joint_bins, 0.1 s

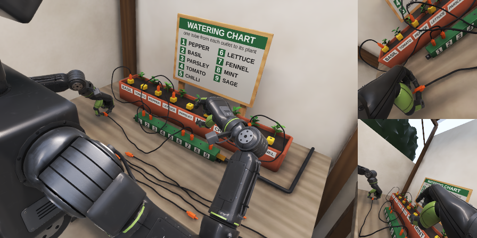R joints 22 34 3 107 101 -64 -34, 484 -169 253, 25 72 -64, 44 50 74, 22, tips 15 21 124, 15 73 125, 6 43 74, -10 40 66, -21 39 60. L joints 28 58 -36 107 44 -62 36, 493 308 37, -2 -5 -100, -100 4 2, 5, tips 17 -28 106, 19 -52 108, 7 -45 63, -10 -42 56, -22 -42 51. Torso joints 414. Base. Camera -97 -470 664, 70 45 -56, 58 -81 8

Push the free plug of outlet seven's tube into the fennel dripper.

128 128 128 128 128 128 128 58 128 128 128 128 128 128 128 128 128 128 128 128 128 128 128 136 125 129 130 142 121 122 0 128 128 128 128 128 128 128 128 128 128 128 128 128 128 128 128 128 128 128
